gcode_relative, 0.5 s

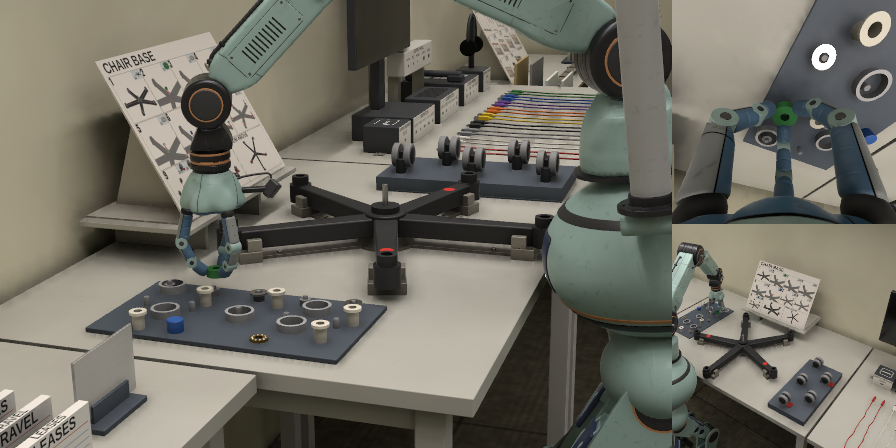R 535 225 53, 0 0 -100, 2 100 0, 23, tips 0 -19 146, 17 10 146, -18 10 146. Base. Camera -206 1663 582, 34 -90 -28, -94 -35 -2

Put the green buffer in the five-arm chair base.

G91 G1 X-43.7 Y-95.0 Z33.4 A0.0 B0.0 C0.0 S8.9
